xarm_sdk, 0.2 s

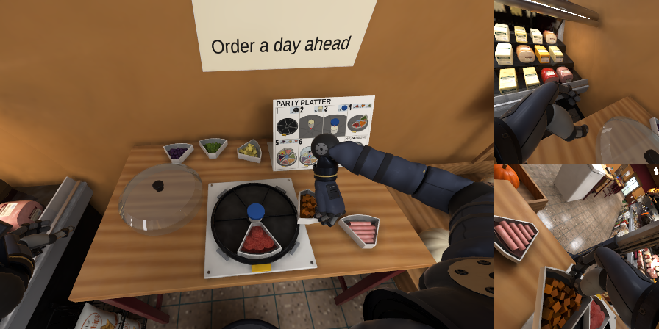R 355 -332 975, 3 13 -99, -100 -2 -3, 0, tips 16 40 123, 23 51 124, 7 51 124, -10 43 56, -22 42 51. L 499 372 1047, 70 -33 -64, -42 -91 0, 52, tips 15 -13 124, 24 -80 125, 6 -80 125, -10 -40 66, -22 -39 60. Base. Head -17 47. Camera 126 -24 1546, 65 -20 -73, -29 -96 0
right.set_servo_cartesian([354.8, -331.9, 975.4, -178.2, 7.6, -88.4])
right.set_gripper_position(0)
right.move_thumb(15.5, 39.9, 122.9)
right.move_index(23.1, 51.1, 124.3)
right.move_middle(7.4, 51.1, 123.7)
right.move_ring(-10.3, 42.8, 56.2)
right.move_little(-22.2, 42.1, 51.2)
left.set_servo_cartesian([498.6, 372.0, 1046.6, 179.7, -50.3, -24.8])
left.set_gripper_position(459)
left.move_thumb(15.0, -13.5, 124.5)
left.move_index(23.8, -80.1, 125.4)
left.move_middle(6.4, -80.4, 125.4)
left.move_ring(-9.7, -40.1, 65.7)
left.move_little(-21.7, -38.9, 60.0)
base.move(0.0, 0.0, 0.0)
head.move(-17.1, 47.3)

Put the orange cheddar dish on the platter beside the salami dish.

right.set_servo_cartesian([353.6, -306.7, 973.5, -178.8, 7.6, -71.2])
right.move_thumb(19.8, 70.8, 106.8)
right.move_index(19.2, 34.9, 115.7)
right.move_middle(4.5, 37.3, 114.9)
right.move_ring(-10.7, 42.3, 55.6)
right.move_little(-21.8, 42.1, 51.2)
left.set_servo_cartesian([498.2, 372.0, 1046.1, 179.6, -50.3, -24.7])
left.set_gripper_position(461)
left.move_thumb(15.1, -12.9, 124.4)
left.move_index(23.8, -80.7, 125.4)
left.move_middle(7.0, -80.6, 125.4)
left.move_ring(-9.9, -39.9, 66.3)
left.move_little(-21.6, -38.9, 60.1)
